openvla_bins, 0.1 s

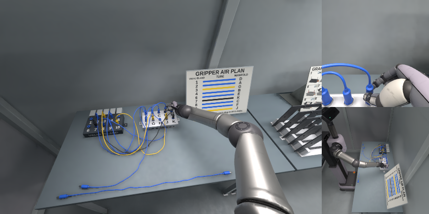R 32 12 831, -70 34 63, 28 -69 67, 2, tips 13 30 104, 13 50 106, 6 38 54, -8 36 47. Base. Camera 679, 0 -70 -72

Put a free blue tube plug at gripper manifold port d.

128 129 129 128 128 128 0 128 128 128 128 128 128 128 128 128 128 128 128 128 128 128
